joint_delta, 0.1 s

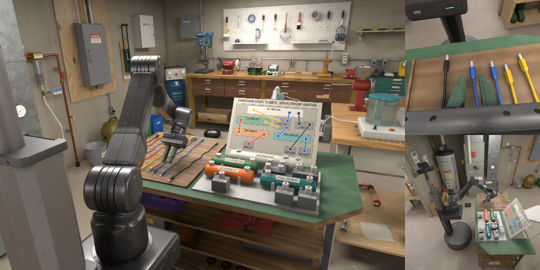R joints -15 59 61 14 103 17, 517 114 942, -72 4 -69, 6 100 0, 21. Torso joints 496. Base. Camera -433 -467 1445, 86 37 -33, 39 -92 -2

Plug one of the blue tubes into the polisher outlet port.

R494502524495476490500 B500500500
